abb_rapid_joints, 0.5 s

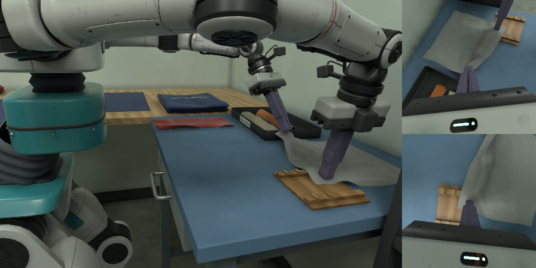R joints 97 42 -108 61 -68 77 -72, 582 -315 842, 1 20 -98, 100 -5 0, 0. L joints 91 6 -96 57 -77 52 -16, 628 -98 877, 25 -50 -83, -90 -44 0, 2. Torso joints 290. Base. Camera 163 -715 1087, 30 90 -31, 95 -31 3
T_ROB_R: MoveAbsJ [97.3,42.3,-108.3,61.3,-67.6,77.3,-71.9], vmax, fine, tool0;
T_ROB_R: g_MoveTo 0.0;
T_ROB_L: MoveAbsJ [90.6,5.7,-96.2,57.0,-77.1,52.0,-16.3], vmax, fine, tool0;
T_ROB_L: g_MoveTo 2.0;
Set_torso [289.9];
Set_base [0.0,0.0,0.0];

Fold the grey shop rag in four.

T_ROB_R: MoveAbsJ [102.4,42.9,-112.9,69.5,-71.0,76.5,-64.7], vmax, fine, tool0;
T_ROB_R: g_MoveTo 35.8;
T_ROB_L: g_MoveTo 0.6;
